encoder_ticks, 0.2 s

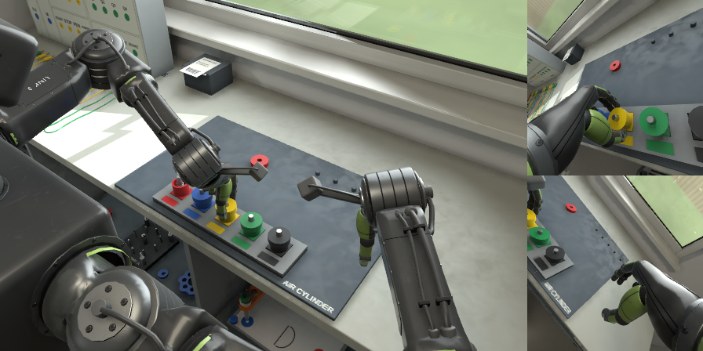R joints 111 86 -101 125 85 -63 20, 409 -322 158, -1 0 -100, 94 35 -1, 58, tips 15 10 124, 24 83 125, 6 83 125, -10 40 66, -21 40 59. L joints 99 6 -107 111 67 -98 136, 408 -5 62, -1 1 -100, -86 -51 1, 44, tips 15 -17 124, 24 -76 125, 6 -76 125, -10 -40 66, -21 -39 59. Torso joints 397. Base. Camera -62 -485 709, 59 48 -65, 61 -79 -2
3310,3032,898,3467,3011,1332,2281,58,15,10,124,24,83,125,6,83,125,-10,40,66,-21,40,59,3177,2113,827,3309,2815,932,3594,44,15,-17,124,24,-76,125,6,-76,125,-10,-40,66,-21,-39,59,397,0,0,2048

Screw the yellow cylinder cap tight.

3310,3032,898,3467,3011,1332,2281,58,15,10,124,23,84,125,6,83,125,-10,40,66,-21,40,59,3177,2114,827,3310,2815,932,3594,37,15,-21,124,24,-71,125,6,-72,125,-10,-40,66,-21,-39,60,397,0,0,2048
